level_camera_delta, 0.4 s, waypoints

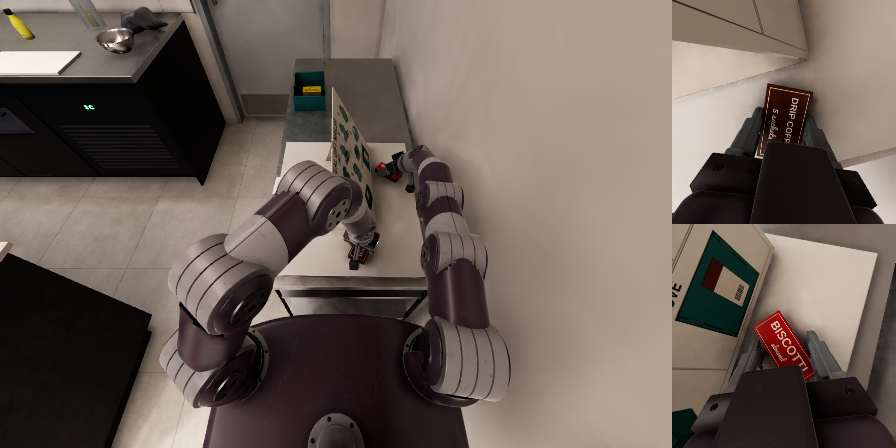R 207 747 736, -27 79 55, 90 0 44, 63. L 85 749 402, 12 96 24, 90 0 -44, 57. Base. Head 0 57. Camera 782, 0 84 54, 100 0 0

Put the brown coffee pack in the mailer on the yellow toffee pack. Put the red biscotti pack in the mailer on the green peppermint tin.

R500501500500500500496 L500500500500500500497 B500500500 E503499
